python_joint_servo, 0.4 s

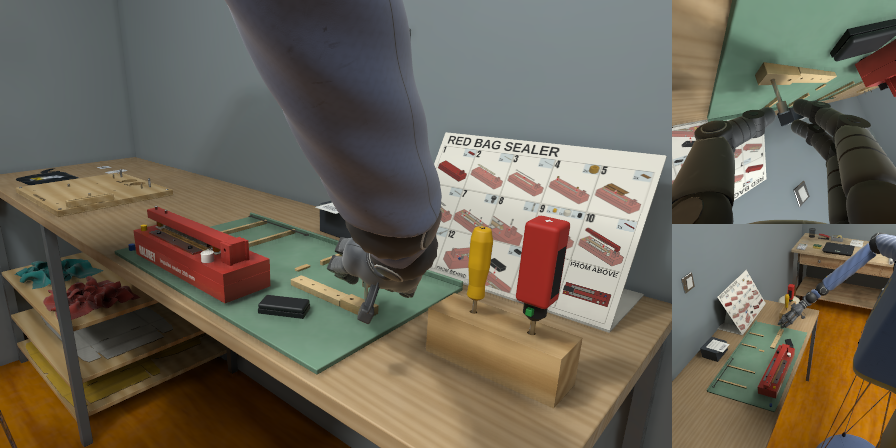R joints 65 65 -113 95 4 21 -5, 731 -326 81, 42 76 -50, -67 63 39, 21, tips 0 -23 176, 15 21 178, -15 21 178. Torso joints 899. Camera 261 -917 406, 54 79 -30, 82 -57 0
arm.servo_j([1.134, 1.139, -1.967, 1.660, 0.078, 0.361, -0.087])
arm.gripper.move(0.021)
arm.move_thumb(0.000, -0.023, 0.176)
arm.move_index(0.015, 0.021, 0.178)
arm.move_middle(-0.015, 0.021, 0.178)
torso.move(0.899)

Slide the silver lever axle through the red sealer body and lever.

arm.servo_j([1.134, 1.138, -1.967, 1.658, 0.078, 0.361, -0.087])
arm.gripper.move(0.010)
arm.move_thumb(0.000, -0.016, 0.176)
arm.move_index(0.015, 0.014, 0.178)
arm.move_middle(-0.015, 0.015, 0.178)
